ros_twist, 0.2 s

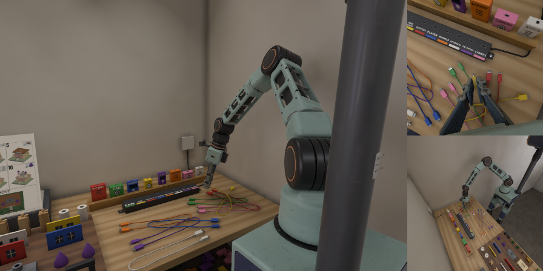R 588 -150 74, 21 14 -97, 57 -82 0, 10. Camera -192 448 518, 78 -58 -22, -59 -80 0

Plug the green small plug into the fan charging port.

twist: {linear: {x: -0.045, y: 0.103, z: -0.062}, angular: {x: -0.01, y: 0.01, z: 1.03}}
gripper: {position: 0.000}
